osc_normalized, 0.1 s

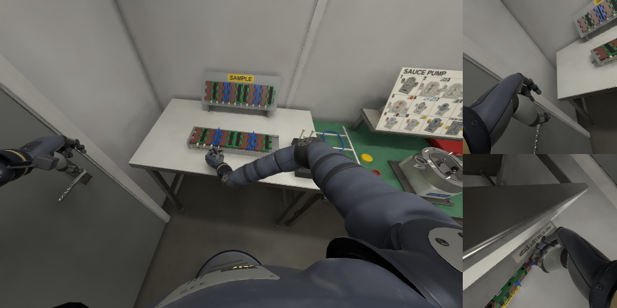R 631 -45 49, 94 -33 -4, 30 89 -35, 1, tips 15 38 124, 24 56 126, 6 51 125, -10 43 56, -22 41 52. L 479 375 286, 26 0 -97, -97 0 -26, 29, tips 15 -17 125, 15 -77 125, 6 -44 74, -10 -40 66, -22 -39 60. Base. Head -11 52. Camera 124 -14 663, 60 -12 -79, -19 -98 0

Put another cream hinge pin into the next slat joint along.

[0.004, -0.003, -0.002, 0.000, 0.000, 0.000, 1.00, -0.002, -0.028, 0.007, 0.008, 0.021, 0.007, 0.000, 0.007, 0.003, 0.009, -0.002, 0.003, 0.000, 0.000, 0.000, 0.000, 0.000, 0.000, 0.000, 0.000, 0.000, 0.41, 0.000, 0.000, 0.000, 0.000, 0.000, 0.000, 0.000, 0.000, 0.000, 0.000, 0.000, 0.000, 0.000, 0.000, 0.000, 0.000, 0.000, 0.000, 0.000, 0.000]
